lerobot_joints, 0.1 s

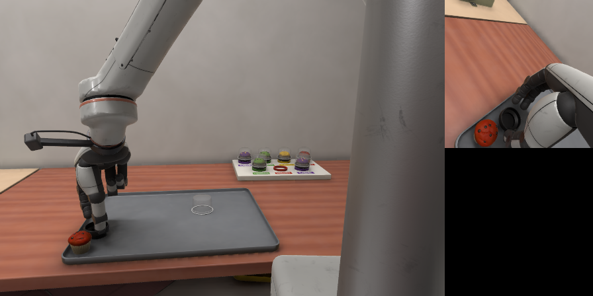R joints -64 26 112 -74 25 85, 389 536 850, 3 1 -100, 85 53 3, 54, tips 21 29 177, 34 104 178, 9 104 178, -14 57 94, -30 55 85. Torso joints 491. Base. Camera -215 249 1143, 97 2 -22, 3 -100 0
{"j1.pos": -63.7, "j2.pos": 25.6, "j3.pos": 111.8, "j4.pos": -73.8, "j5.pos": 24.7, "j6.pos": 85.3, "grip.pos": 40, "thumb_x.pos": 20.9, "thumb_y.pos": 28.5, "thumb_z.pos": 176.5, "index_x.pos": 34.1, "index_y.pos": 104.2, "index_z.pos": 178.0, "middle_x.pos": 9.1, "middle_y.pos": 104.1, "middle_z.pos": 177.8, "ring_x.pos": -14.1, "ring_y.pos": 57.1, "ring_z.pos": 93.7, "little_x.pos": -30.4, "little_y.pos": 55.3, "little_z.pos": 84.9, "t1.pos": 490.7, "forward.pos": 0.0, "left.pos": 0.0, "turn_left.pos": 0.0}

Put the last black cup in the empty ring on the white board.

{"j1.pos": -63.7, "j2.pos": 27.3, "j3.pos": 112.1, "j4.pos": -78.7, "j5.pos": 24.0, "j6.pos": 91.0, "grip.pos": 40, "thumb_x.pos": 21.0, "thumb_y.pos": 28.4, "thumb_z.pos": 176.5, "index_x.pos": 34.1, "index_y.pos": 104.2, "index_z.pos": 178.0, "middle_x.pos": 9.1, "middle_y.pos": 104.1, "middle_z.pos": 177.8, "ring_x.pos": -14.2, "ring_y.pos": 57.6, "ring_z.pos": 93.1, "little_x.pos": -30.1, "little_y.pos": 55.4, "little_z.pos": 85.0, "t1.pos": 490.8, "forward.pos": 0.0, "left.pos": 0.1, "turn_left.pos": 0.0}
